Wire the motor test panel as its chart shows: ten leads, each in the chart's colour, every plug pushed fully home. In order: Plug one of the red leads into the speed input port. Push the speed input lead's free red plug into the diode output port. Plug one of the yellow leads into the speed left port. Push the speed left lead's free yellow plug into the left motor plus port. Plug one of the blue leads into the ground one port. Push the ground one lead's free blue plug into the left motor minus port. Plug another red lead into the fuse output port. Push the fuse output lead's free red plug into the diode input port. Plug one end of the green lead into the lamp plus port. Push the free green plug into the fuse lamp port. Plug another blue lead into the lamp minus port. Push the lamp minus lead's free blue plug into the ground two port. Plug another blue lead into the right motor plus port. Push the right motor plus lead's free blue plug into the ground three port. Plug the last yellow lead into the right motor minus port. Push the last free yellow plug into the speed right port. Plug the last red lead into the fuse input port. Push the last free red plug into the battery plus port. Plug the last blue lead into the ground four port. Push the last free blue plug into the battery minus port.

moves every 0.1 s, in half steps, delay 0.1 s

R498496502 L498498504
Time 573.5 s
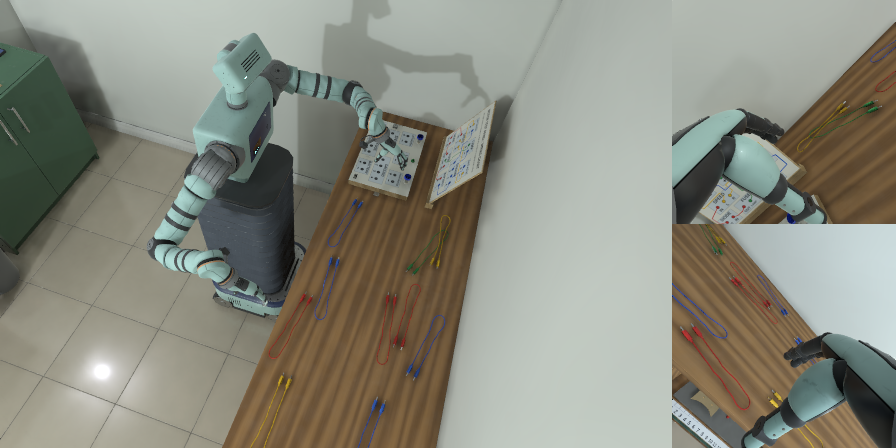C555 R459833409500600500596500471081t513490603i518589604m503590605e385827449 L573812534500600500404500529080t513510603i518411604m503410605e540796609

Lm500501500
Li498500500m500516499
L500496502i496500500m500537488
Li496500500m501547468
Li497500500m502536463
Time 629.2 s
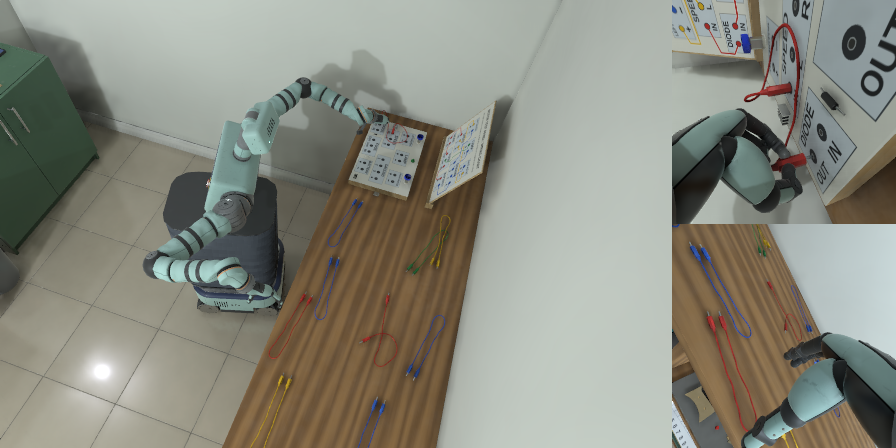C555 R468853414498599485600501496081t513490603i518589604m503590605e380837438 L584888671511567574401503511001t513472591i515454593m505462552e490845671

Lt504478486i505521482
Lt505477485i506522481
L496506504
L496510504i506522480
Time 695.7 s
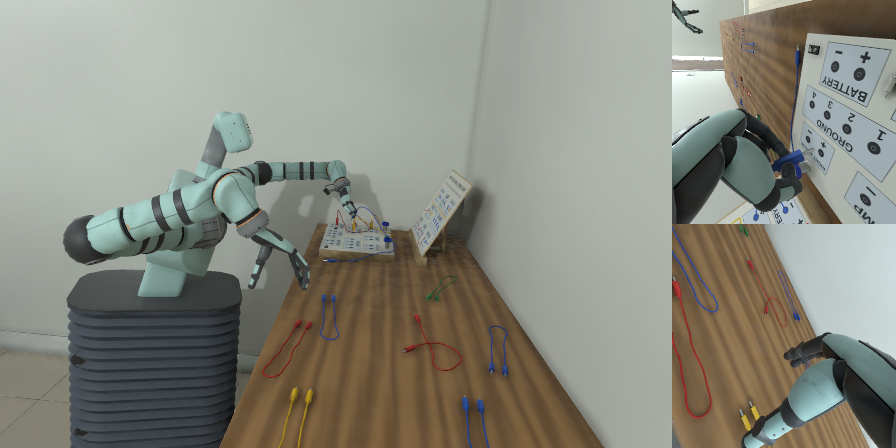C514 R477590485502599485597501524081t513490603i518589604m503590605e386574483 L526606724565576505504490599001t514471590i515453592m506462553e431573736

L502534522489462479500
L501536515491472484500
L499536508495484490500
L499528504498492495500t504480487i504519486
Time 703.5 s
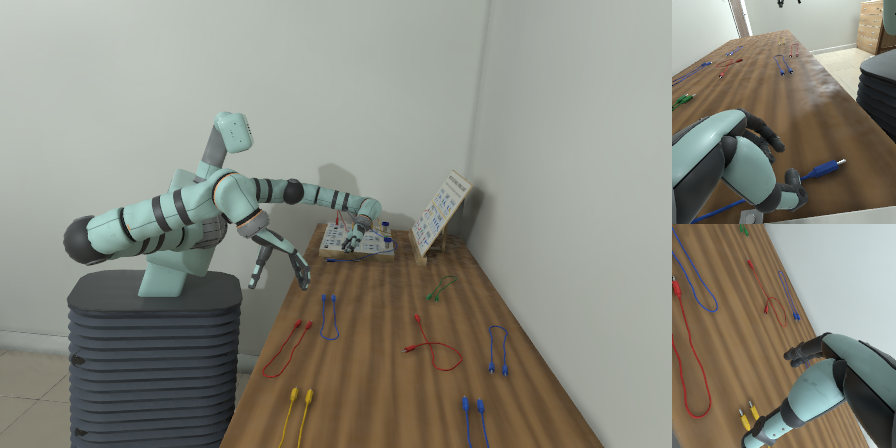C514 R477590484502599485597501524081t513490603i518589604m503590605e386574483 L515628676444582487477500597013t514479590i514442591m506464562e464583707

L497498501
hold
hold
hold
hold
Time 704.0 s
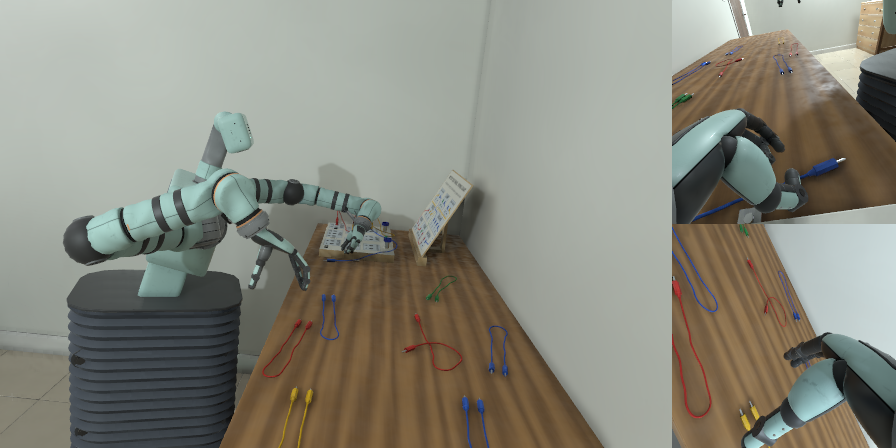C514 R477590484502599485597501524081t513490603i518589604m503590605e386574483 L515629676444582487477500597013t514479590i514442591m506464562e464584706

hold
L495496502
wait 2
L496498500
hold
L484506498500502500500
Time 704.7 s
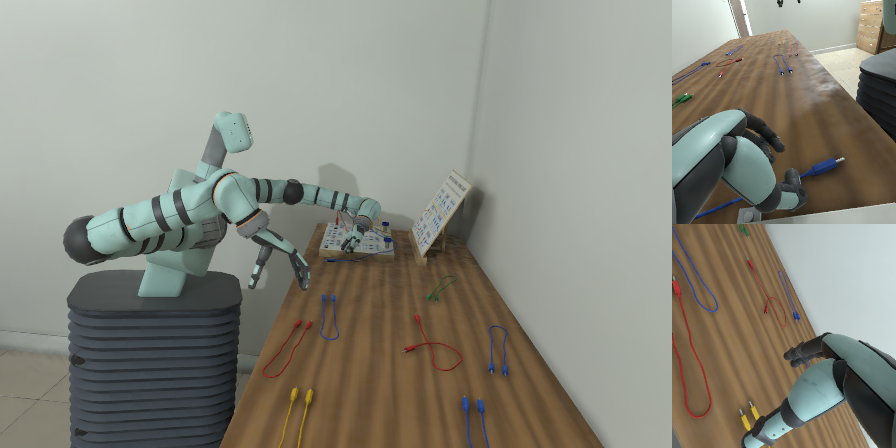C514 R477590484502599485597501524081t513490603i518589604m503590605e386574483 L514629677444582487477500597013t514479590i514442591m506464562e464583707

L466520494
L456526492500502500500
L458524493
L468522494
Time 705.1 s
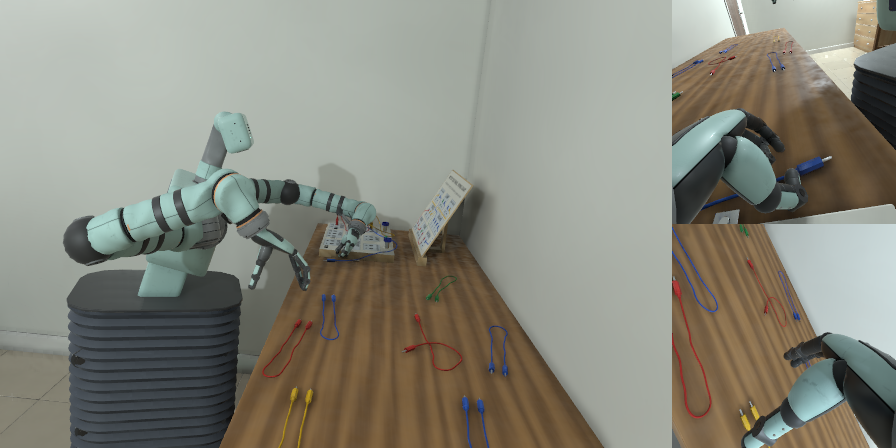C514 R477590484502599485597501524081t513490603i518589604m503590605e386574483 L509633675444582488479500598013t514479590i514442591m506464562e460585713

L478518496
L486514497
L494510500
L496506500
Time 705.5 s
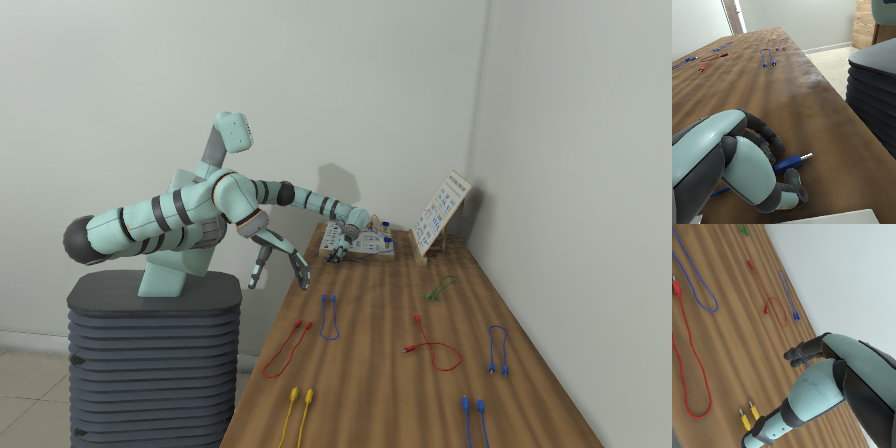C514 R477590484502599485597501524081t513490603i518589604m503590605e386574483 L504637674444582488479500598013t514479590i514442591m506464562e456588717

hold
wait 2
Lt500498500i500502500
Lt500496500i500504500
hold
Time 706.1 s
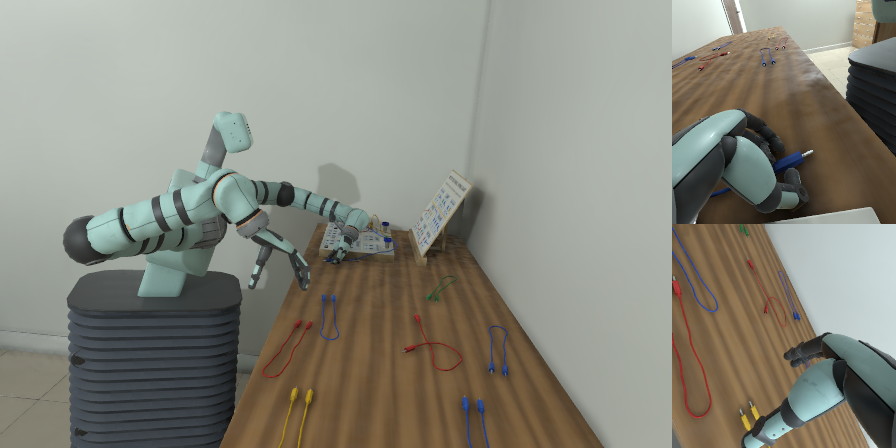C514 R477590484502599485597501524081t513490603i518589604m503590605e386574483 L504638674444582488479500598013t514479590i514442591m506464562e456588717

Li500504501
Lt500497501i501504501
Li501504500
Lt500497500i501505500
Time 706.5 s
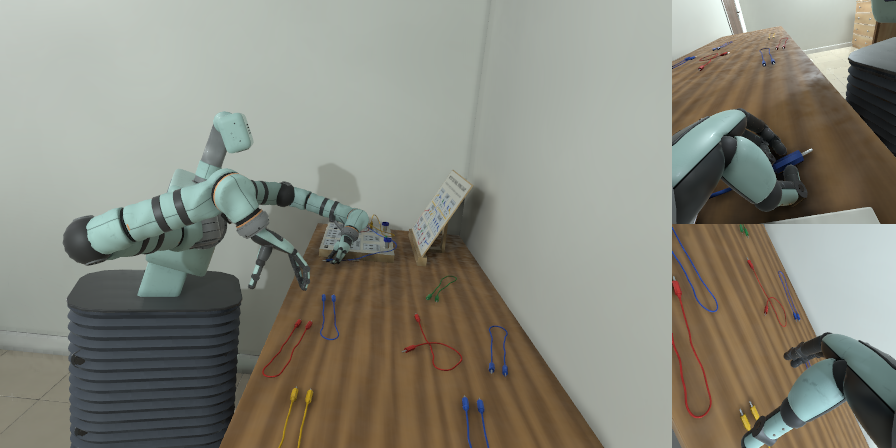C514 R477590484502599485597501524081t513490603i518589604m503590605e386574483 L504638674444582488479500598007t515475590i515447592m506464562e456588717

Li500505500
Lt499497500i500505500
Lt499498498i500503498
Lt500489494i502510493m500500498
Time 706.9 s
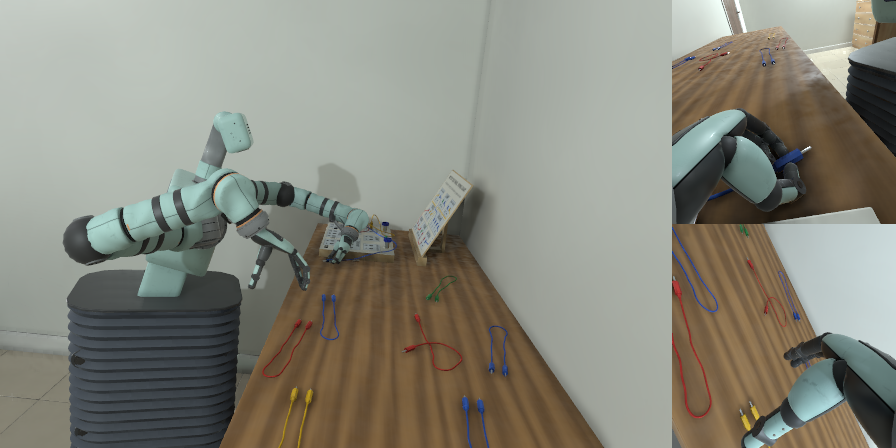C514 R477590484502599485597501524081t513490603i518589604m503590605e386574483 L504638674444582488479500598003t515473591i515452592m506464562e456588717

Lt502481488i504517487m500500497
Lt502479487i504518486
Lt503479488i505519487m500500497
L497498501
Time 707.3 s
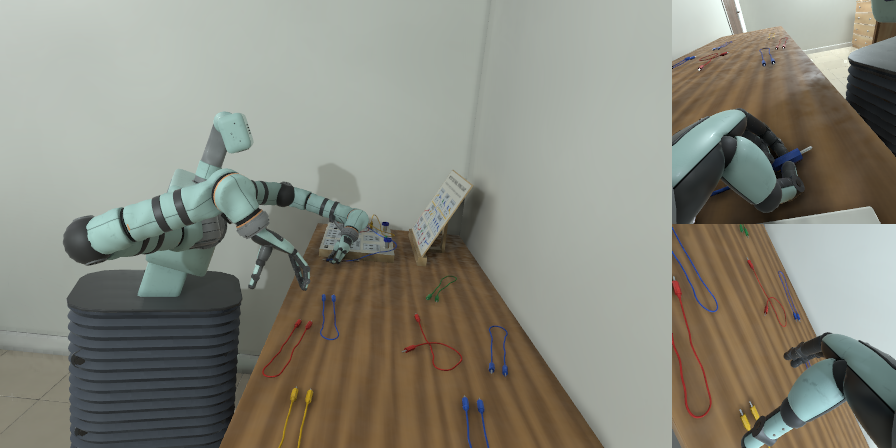C514 R477590484502599485597501524081t513490603i518589604m503590605e386574483 L504638674444582488479500598001t515472589i516453590m506464559e456588717

Li505519486m500500497
hold
L497496501
L497478503m500500498
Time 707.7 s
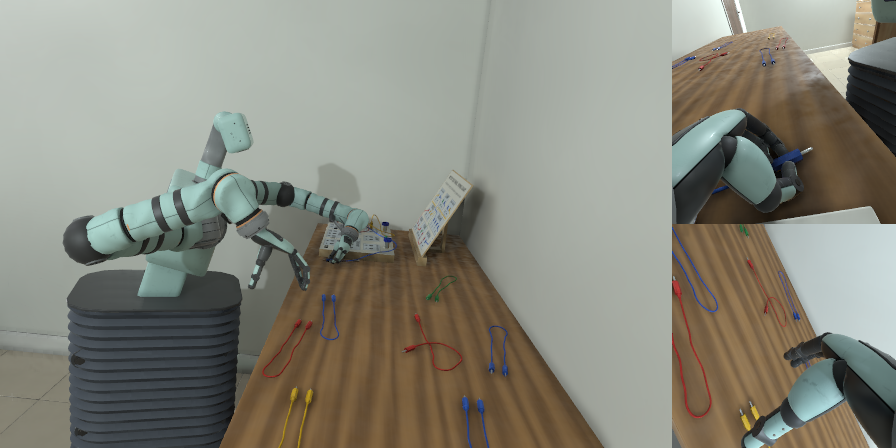C514 R477590484502599485597501524081t513490603i518589604m503590605e386574483 L504638674444582488479500598000t515471589i516453591m506464556e456588717

L500454506t503481488i505518486m500500498
L504428517501498496500t502485492i503515490m500500498
L510408530501496492500t501489495i502511493m500500498
L516404547504490484500t501490496m500499498
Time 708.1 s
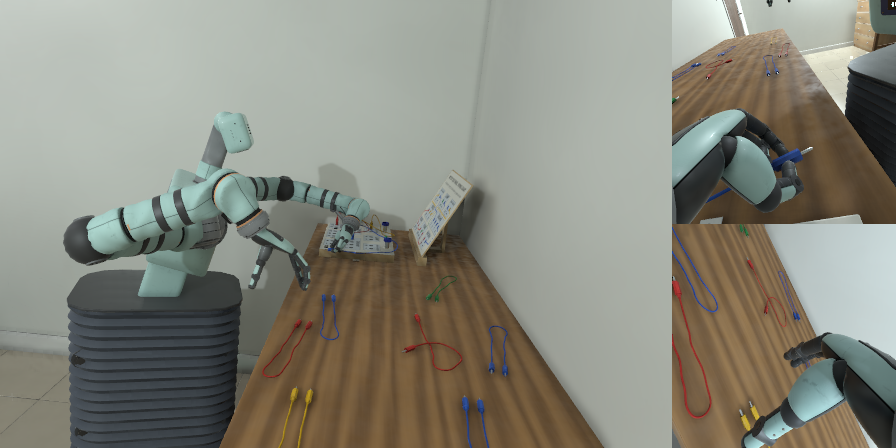C514 R477590484502599485597501524081t513490603i518589604m503590605e386574483 L505627677446583488478500597000t515471590i516453591m506464554e455583718

L523410564508482473500t502488494i502513492
L530422580510480468500t502490495i501511493m500499499
L532434589511478466500t502491496i500510494m500499500
L535448593514476463500t503488494i502511492
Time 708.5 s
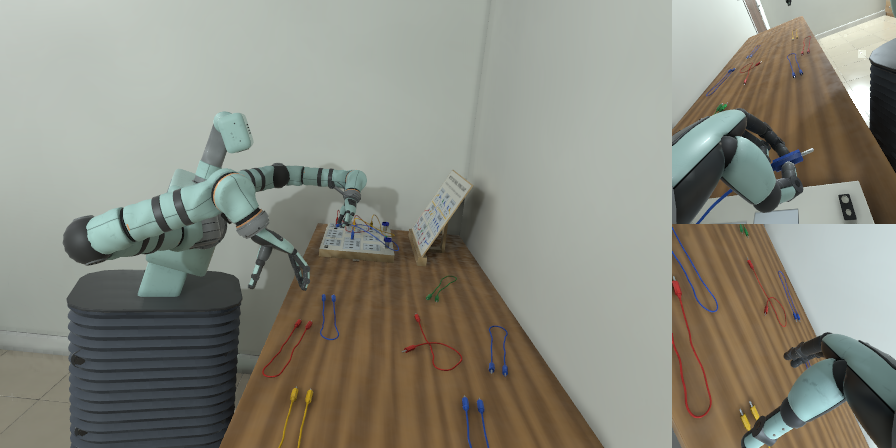C514 R477590484502599485597501524081t513490603i518589604m503590605e386574483 L512608692466593487465500594001t514472590i516453591m506462552e449572724

L538458596519476462500t503486493i502514491
L540468599521476463500t503483491i500515489
L539478600522474464500t504481489i503517488
L541486601524474464500t504480487i504518486
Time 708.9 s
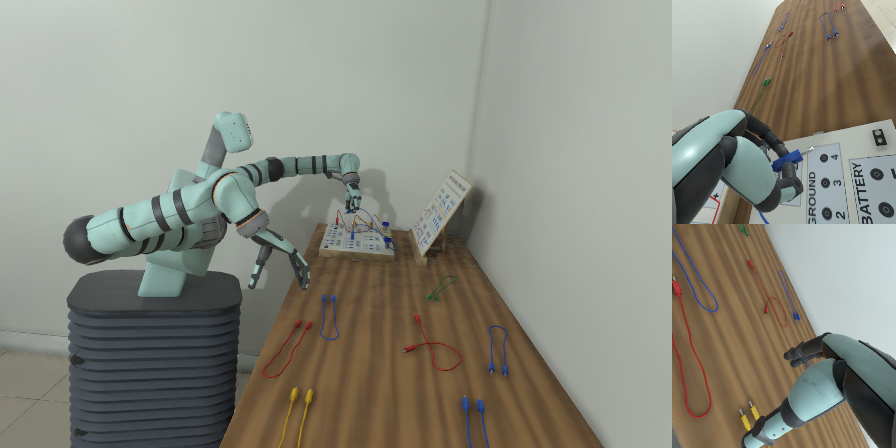C514 R477590485502599485597501524081t513490603i518589604m503590605e386574483 L522600714495600497448500585001t514472590i516454591m506462552e443567728

L543494602527474463500t504479486
L543502600529474464500
L542508597530474466500t504479487
L543514595534474468500
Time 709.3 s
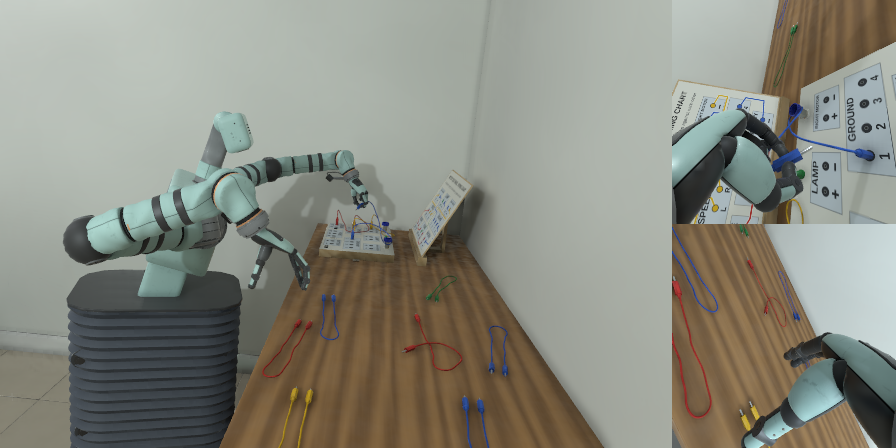C514 R477590485502599485597501524081t513490603i518589604m503590605e386574483 L532600737520596518432500573001t515471590i516454591m506462552e440568730

L542522593536474469500
L539532588535472470500
L538542581536472473500
L531548565535476477500t504478485i505521484
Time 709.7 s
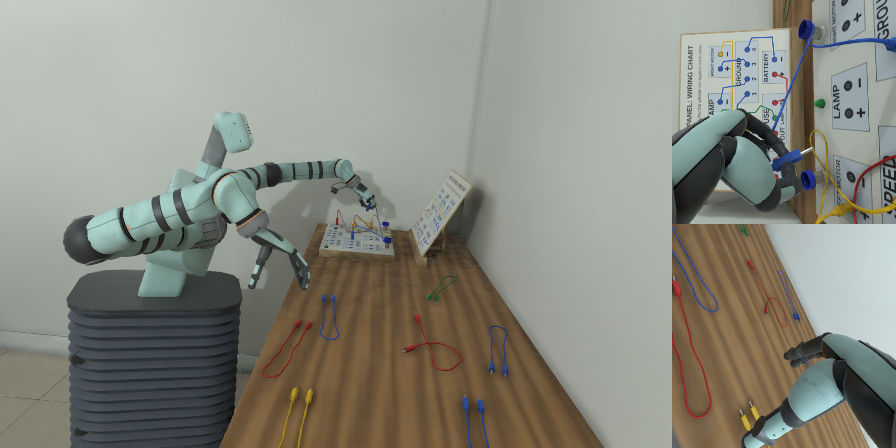C514 R477590485502599485597501524081t513490603i518589604m503590605e386574483 L542605759533582547418500558001t514471590i516454591m506462552e441573730

L521550546531480480500
L510544530520486486500
L502534516509494493500
L501522509
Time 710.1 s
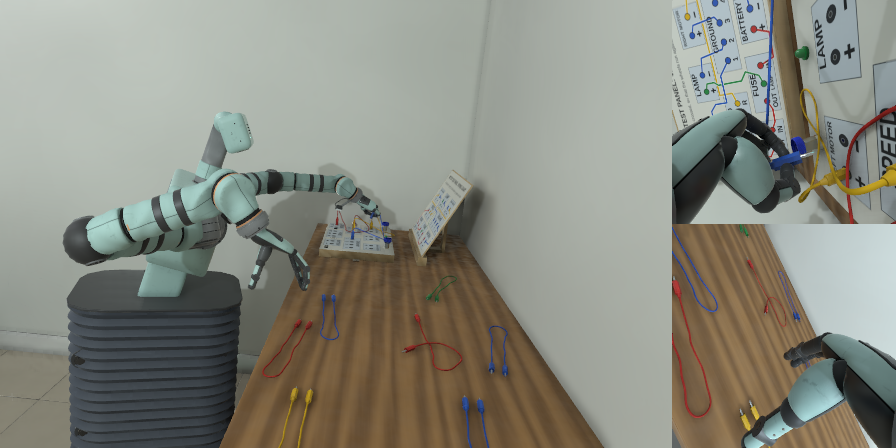C514 R477590484502599486597501524081t513490603i518589604m503590605e386574483 L547615768535568565412500547001t512471590i516454591m506462552e442579730

hold
hold
hold
hold
hold
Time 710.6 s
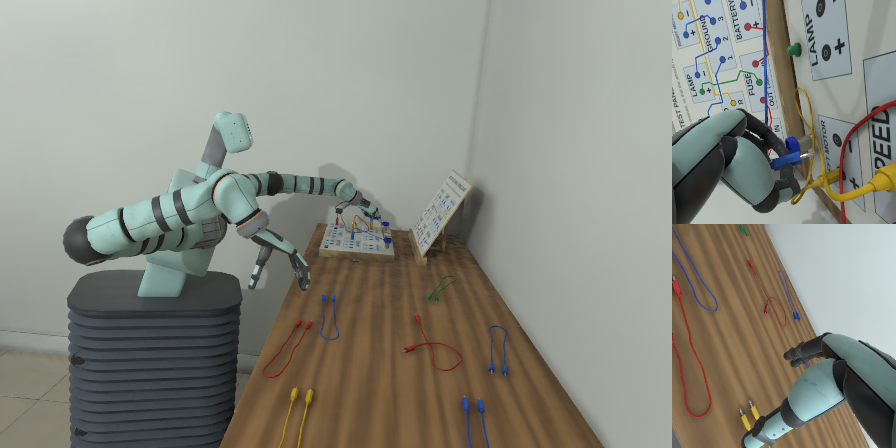C514 R477590484502599485597501524081t513490603i518589604m503590605e386574483 L547617768535567566412500547001t512471590i516454592m506462552e443581730

hold
hold
hold
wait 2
L496502500
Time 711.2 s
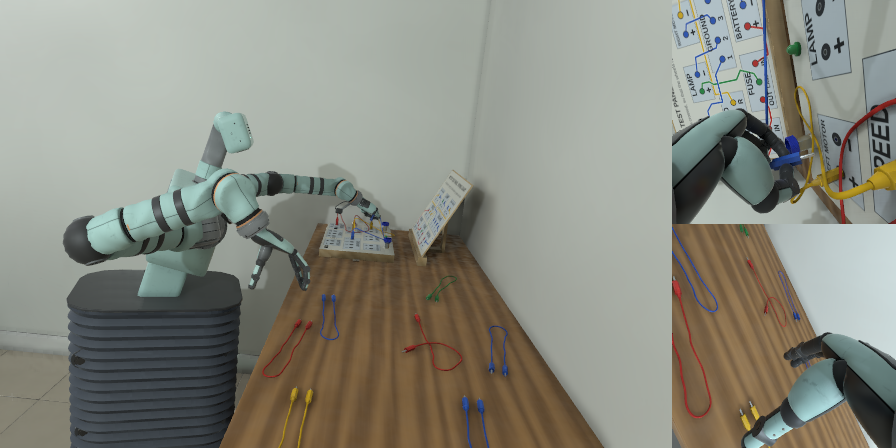C514 R477590484502599485597501524081t513490603i518589604m503590605e386574483 L547617768535567566412500547000t511471590i516454591m506462552e443581730

L489514496498498495500e489500507
L484526492495498492500
L486528491494500493500
L493526495
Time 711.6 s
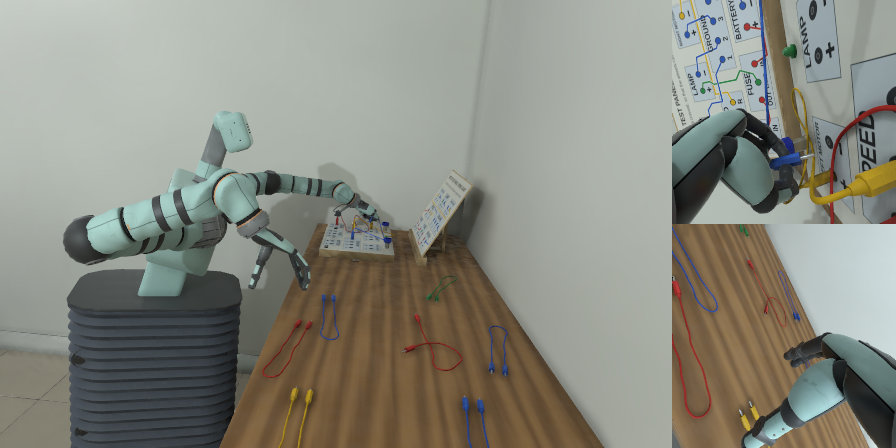C514 R477590485502599485597501524081t513490603i518589604m503590605e386574483 L546619768537566565411504546000t511471590i516454591m506462552e440581731

L503516499499500497500t507479486i505520485
L506510500t506482490i504517489
L507506503t505486493i503514492m500500499
L505506504t505488494i503512493
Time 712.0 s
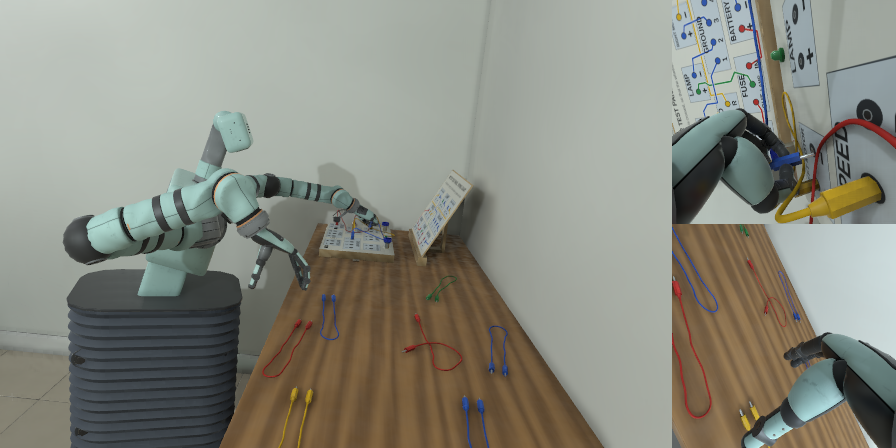C514 R477590485502599485597501524081t513490603i518589604m503590605e386574483 L546624767538567564412506546000t511471590i516454592m506462552e440584731

L500504500t505485492i503514491m499500500
L496504499t506483491i504516490
L494506498t506481489i504518488m500500501
L494506498t507479487i505519485
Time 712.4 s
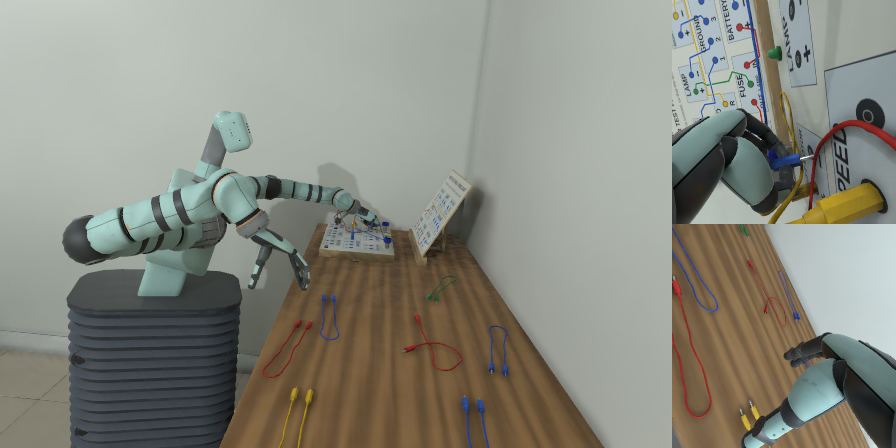C514 R477590484502599485597501524081t513490603i518589604m503590605e386574483 L547625768539566564412506546001t510471590i516454592m505462551e441585730

Lt508478485i505521483
L496506500t508477485
Li505522483
Lt509477485
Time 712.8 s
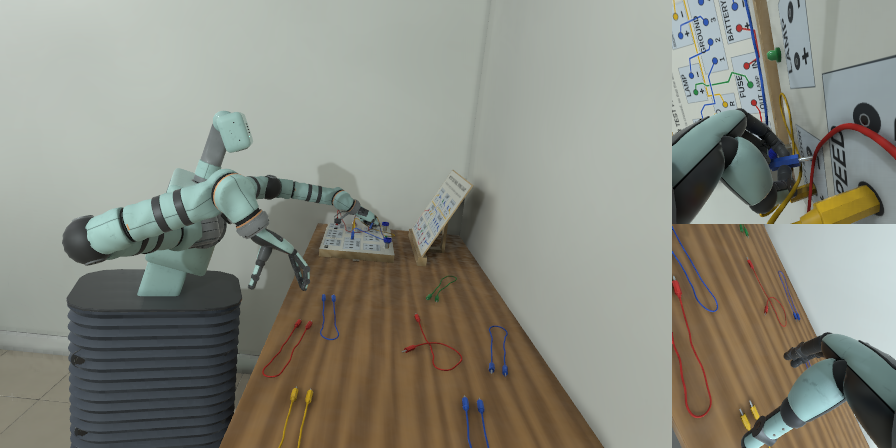C514 R477590484502599485597501524081t513490603i518589604m503590605e386574483 L547625767539566564412506546000t509470590i516454592m506462552e441585730

hold
hold
L496494500
L496486500
